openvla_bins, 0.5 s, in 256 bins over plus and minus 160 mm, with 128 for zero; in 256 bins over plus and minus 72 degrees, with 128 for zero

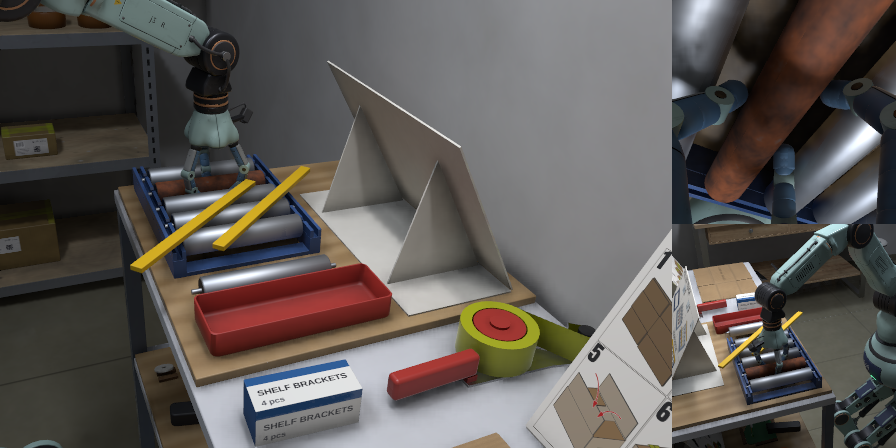R -227 -69 1223, -7 87 48, 42 47 -78, 59, tips 0 -37 147, 32 19 147, -33 19 147. Base. Camera 596, 7 -88 -48

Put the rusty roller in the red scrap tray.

128 129 128 128 128 128 74 128 134 128 123 125 128 133 125 127 128 128 128
